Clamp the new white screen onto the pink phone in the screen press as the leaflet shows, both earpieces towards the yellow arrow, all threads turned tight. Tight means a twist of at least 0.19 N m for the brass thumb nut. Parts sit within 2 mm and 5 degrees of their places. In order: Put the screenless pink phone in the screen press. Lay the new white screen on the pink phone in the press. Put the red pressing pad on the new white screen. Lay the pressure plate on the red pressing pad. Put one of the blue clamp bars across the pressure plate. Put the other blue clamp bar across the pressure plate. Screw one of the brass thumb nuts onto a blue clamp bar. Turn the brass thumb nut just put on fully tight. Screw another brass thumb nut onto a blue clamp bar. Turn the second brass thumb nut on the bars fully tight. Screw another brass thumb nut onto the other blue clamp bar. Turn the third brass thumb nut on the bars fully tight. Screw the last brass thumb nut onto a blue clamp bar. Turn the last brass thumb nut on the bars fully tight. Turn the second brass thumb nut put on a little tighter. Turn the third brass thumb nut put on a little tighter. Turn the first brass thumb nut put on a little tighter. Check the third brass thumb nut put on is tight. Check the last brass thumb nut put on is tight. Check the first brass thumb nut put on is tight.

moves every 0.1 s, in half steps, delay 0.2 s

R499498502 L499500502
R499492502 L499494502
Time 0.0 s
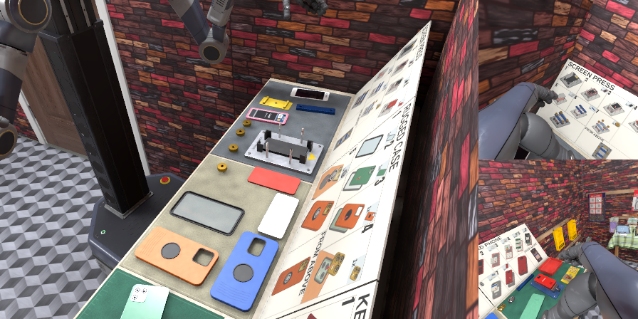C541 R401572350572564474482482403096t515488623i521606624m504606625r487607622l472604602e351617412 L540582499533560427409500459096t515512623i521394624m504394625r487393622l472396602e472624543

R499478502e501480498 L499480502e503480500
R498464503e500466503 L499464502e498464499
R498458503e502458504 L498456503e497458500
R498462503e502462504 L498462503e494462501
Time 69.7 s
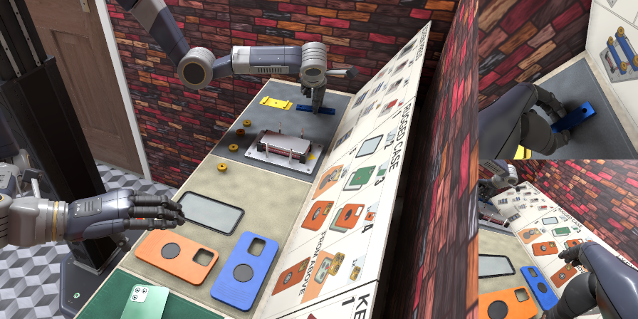C541 R457620347551585516581447525096t515488623i521606624m504606625r487607622l472604602e374623387 L553652488500600500473500404018t515471624i524438625m506438626r490460564l479461558e467607470

L497476500r500500497
L500462500r500500497l501499498
L500458500t501488497r500500497l500500498
L497472500
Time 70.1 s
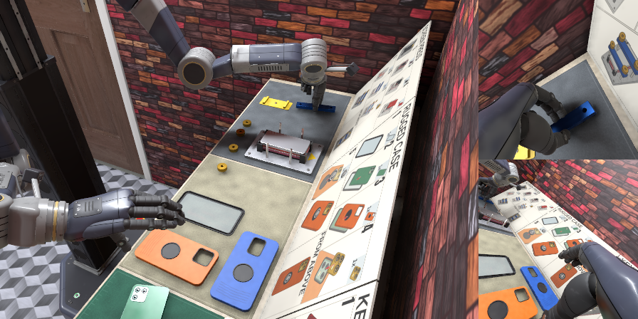C541 R457620347551585516581447525096t515488623i521606624m504606625r487607622l472604602e374623387 L553648488500600500473500404018t515471624i524438625m507438625r490460561l480461555e467607469

L497490500r500499497l500500498
hold
hold
L496468495500512500500r499499499l500499499
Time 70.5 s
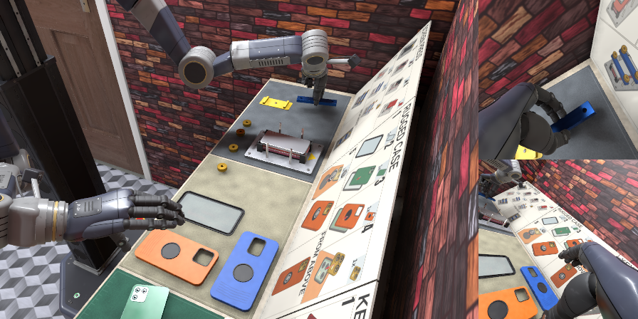C541 R457620347551585516581447525096t515488623i521606624m504606625r487607622l472604602e374623387 L553644488500600500473500404018t515471625i524438625m507438625r491459558l479461553e468606469

L493440485500526500500
L482432463500542500500
L473440444500552500500r500499499l500499499
L471456436500558500500
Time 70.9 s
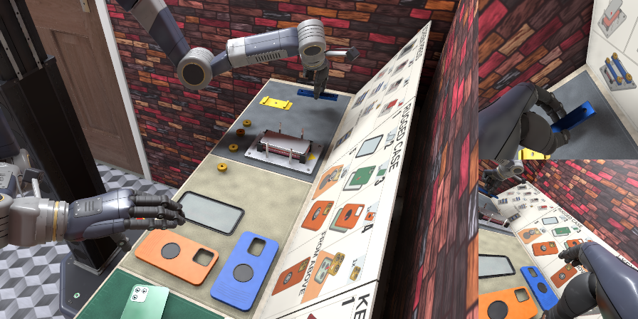C541 R457620347551585516581447525096t515488623i521606624m504606625r487607622l472604602e374623387 L551634484500600499456500410018t515471625i524438625m507438625r490459557l479460552e465608469

L473476437500560500500
L475490441500562500500
L477494445500562500500
L478496448500560500500
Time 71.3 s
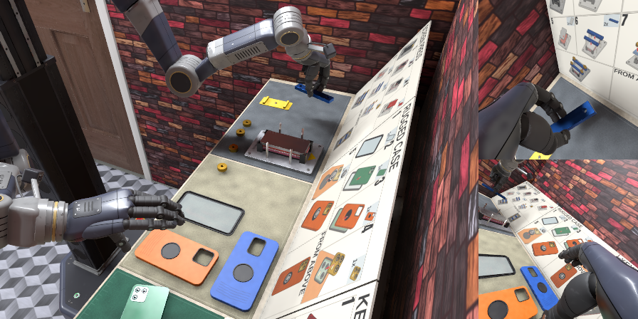C541 R457620347551585516581447525096t515488623i521606624m504606625r487607622l472604602e374623387 L546628472500600500425500434018t515471625i524438625m507438625r490458556l478459551e459612469

L477498450500560500500
L476500447500562500500
L476498444500562500500
L473500437499560502500
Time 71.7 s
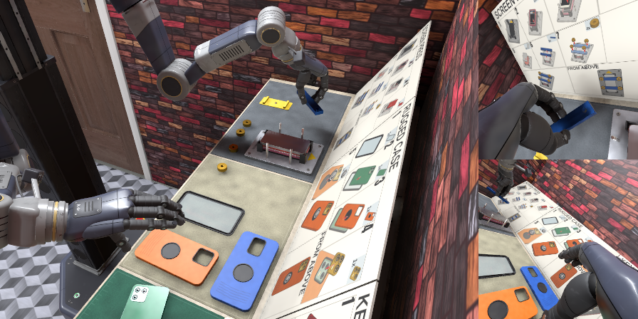C541 R457620347551585516581447525096t515488623i521606624m504606625r487607622l472604602e373623387 L541628458500600501402500481018t515471625i524438625m507438625r490458556l478459551e451617472

L472502432497560500500
L466510423498556499500
L466516420500550500500
L474528440499534502500
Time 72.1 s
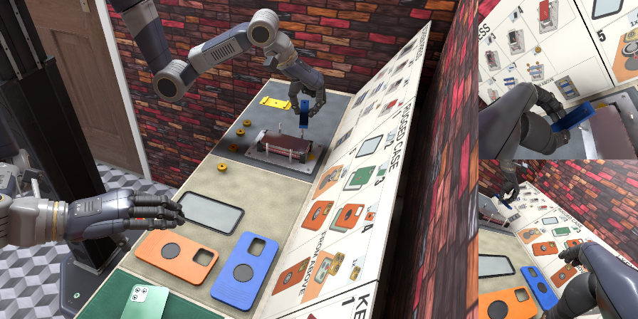C541 R457620347551585516581447525096t515488623i521606624m504606625r487607622l472604602e373623387 L535629443500600500403500526018t515471625i524438625m507438625r490458556l478459551e448618473

L485536470497520500500
L492524490
hold
hold
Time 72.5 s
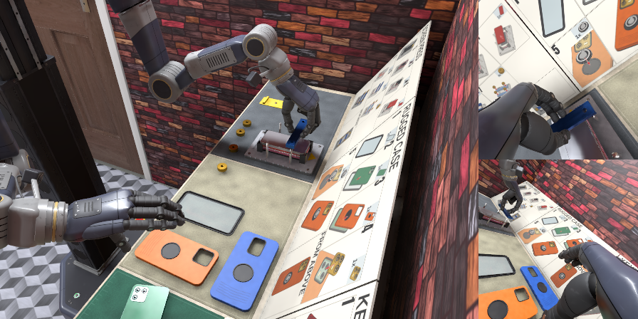C541 R457620347551585516581447525096t515488623i521606624m504606625r487607622l472604602e373623387 L532635434500600500410500543018t515471625i524438625m507438625r490458556l478459551e445619474

hold
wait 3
L499500504
hold
L499498502
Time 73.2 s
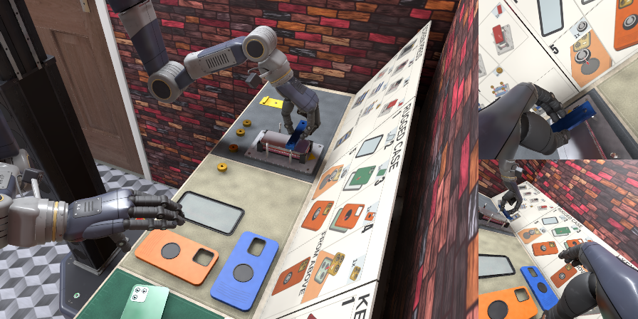C541 R457620347551585516581447525096t515488623i521606624m504606625r487607622l472604602e373623387 L532635434500600500410500543018t515471625i524438625m507438625r490458556l478459551e445619474

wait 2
L498506499
L498514499
L498518499
L499516502
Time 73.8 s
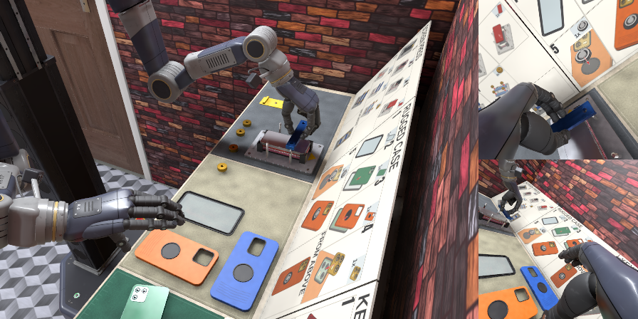C541 R457620347551585516581447525096t515488623i521606624m504606625r487607622l472604602e373623387 L532636434500600500410500543018t515471625i524438625m507438625r490458556l478459551e445619474

L499518502t502487497m499506498r500499499l500499500
L499518502
L497510500
L497502500
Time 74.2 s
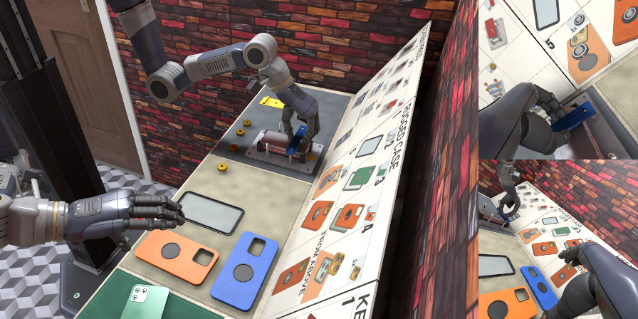C541 R457620347551585516581447525096t515488623i521606624m504606625r487607622l472604602e373623387 L532641434500600500410500543017t516471625i524438625m506438625r490457556l478458551e443620474

hold
hold
Lt501494498i500503499m500503499
Lt500500499i500501500m500501500
Lt500502500i500498500m500498500
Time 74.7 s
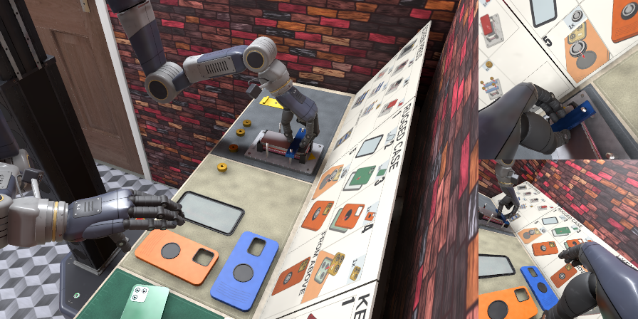C541 R457620347551585516581447525096t515488623i521606624m504606625r487607622l472604602e373623387 L532642434500600500410500543018t516471625i524438625m506438626r490457556l478458551e443620474

Lt500502500i500497500m500497500
Lt500503500i500496500m500496500
Lt500507500i500492500m500491500r500501502l500501501
L499500502i500492500m500492500r500503503l501502505
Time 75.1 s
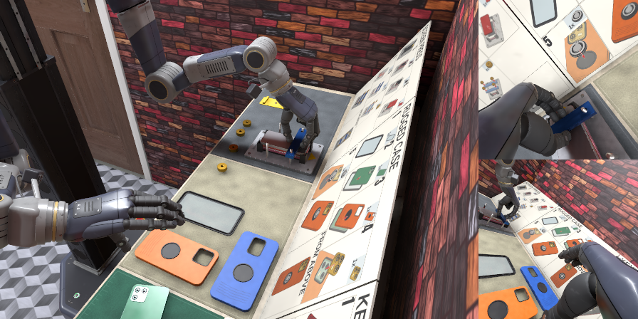C541 R457620347551585516581447525096t515488623i521606624m504606625r487607622l472604602e373623387 L532641434500600499410500543023t516473625i524435625m506435626r490457556l478458551e443620474

Lt499504500r500502506l500501503
Lr500501504l501502506
Lr500500503
L499488502r500500502
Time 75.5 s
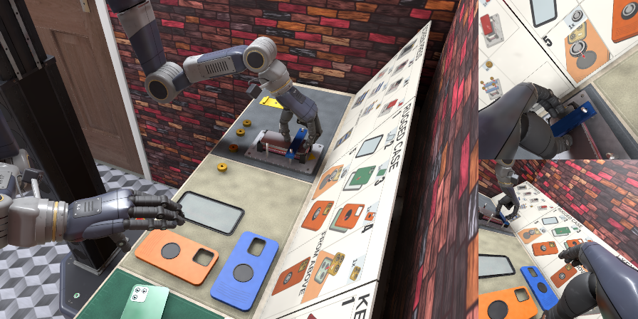C541 R457620347551585516581447525096t515488623i521606624m504606625r487607622l472604602e373623387 L532642434500600499410500543037t515479625i524427625m506427626r490460561l478460555e443620475

L499472502r500500502l500500502
L499460502r500500502l500500502
L499460502r500500502
L500472500r500500502
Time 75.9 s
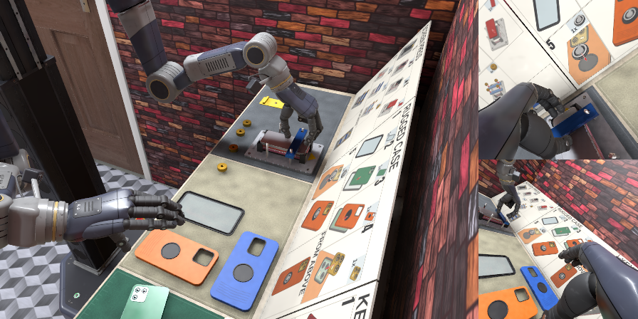C541 R457620347551585516581447525096t515488623i521606624m504606625r487607622l472604602e373623387 L532637434500600499410500543037t515479625i524427625m506427626r490460563l478461559e445619474

L498488499r500500502
L497496500
hold
hold
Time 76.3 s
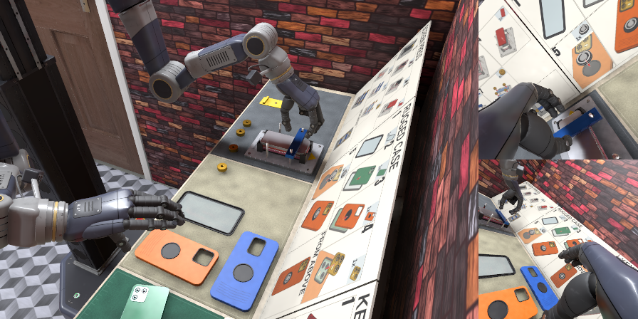C541 R457620347551585516581447525096t515488623i521606624m504606625r487607622l472604602e373623387 L532633434500600500410500543037t515479625i524427625m506427626r490460565l478461560e446619473

hold
Ri501500500r500492501l500499501
Ri502500500m501500500r500462496l502480507
Rm502500500r502437471l505448499
Ri502500500m502500500r502445450l507437472
Rr502471450l505457453
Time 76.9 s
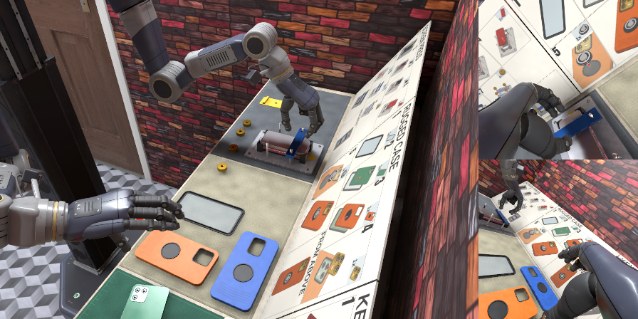C541 R457620347551585516581447525096t515488623i522605624m504606625r487583622l473594607e373623387 L532633434500600500410500543037t515479625i524427625m506427626r490460566l479461560e446619473

Rr501494474l502484460
Rl500499483
Rr501500498l501500497
R504504488499502502500t500508501i500489501m500492500r500500496l501501497 L498488510501502498500
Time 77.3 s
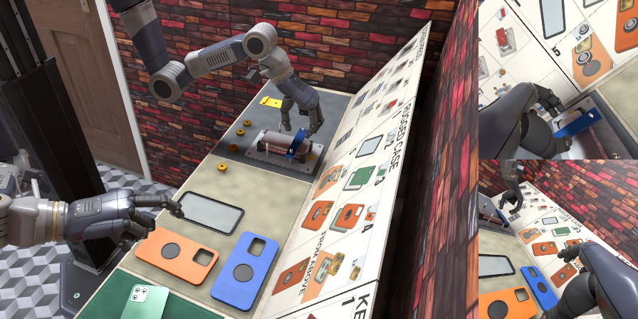C541 R457620347551585516581447525096t515488623i524605624m506606625r490540570l478538563e374623387 L532633434500600500410500543037t515479625i524427625m506427626r490460566l479461560e446619473

R512512462498508506500t500512501i500485501m500488500 L495472531500502497500
R519518438495514507500t500512501i500486500m500488500r500500498 L493462556496504492500
R525522420491522509500t500512500i500489500m500488500l500500499 L488466580494508488500
R529524410487530505500t500513500i500488500m500488500 L487472598493510485500
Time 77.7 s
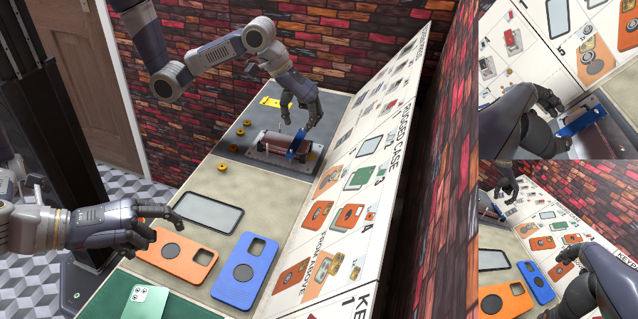C541 R459622341549586513583449522083t515497624i524593626m506597625r490540566l479539560e372623383 L531629439502600499410502544037t515479625i524427625m506427626r490460566l479461560e446619474

R530522409480540501500t500513500i500487500m500488500 L487478603490514483500
R531522410482548502500t500512500i500488500m500488500 L487484606487516481500
R533522408488552504500t500511500i500495500m500488500 L487486606486516478500
R532526405500548514500t500508500i500496500m500495500 L487484606486516478500
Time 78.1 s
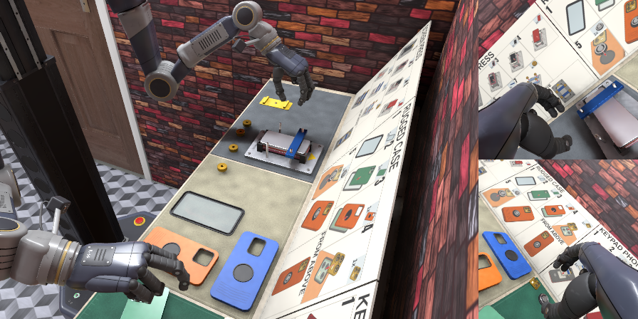C541 R465627321546588492589454505055t515511624i524578625m506583625r490540566l479539560e371622374 L529624459513599492416516551037t515479625i524427625m506427626r490460566l479461560e440621479

R534532406515542528500t500502500i500498500m500495500 L487484603487516481500
R535540408525536537500t500499500i500499500m500499500 L488486601487514484500
R533548411531530543500t500504499i500497499m500496499r500500499l500500499 L491486601489510488500
R526548428527522538500t500502500i500499500m500499500r500501500 L490486591491508491500
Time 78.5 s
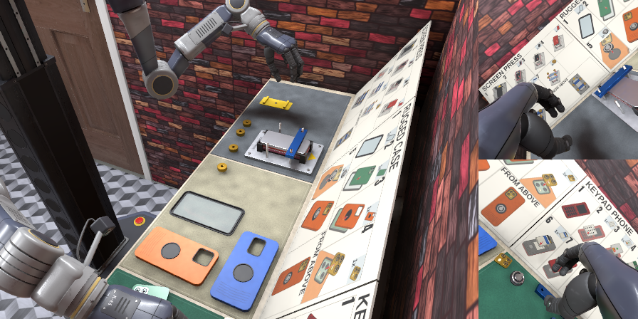C541 R473636298523596486592474470040t515519624i524573625m506574625r490540566l479539560e377616354 L527620484528593477427536558037t515479625i524427625m506427626r490460566l479461560e438622484

R517544455518514527500t500505500i500497500m500497500r500500499e548450438 L491488572495506494500
R507532480510508514500t500499500i500501500m500501500r500500501 L494492547
R499514494t500499500i500501500 L495496521
Rm500501500l500500501
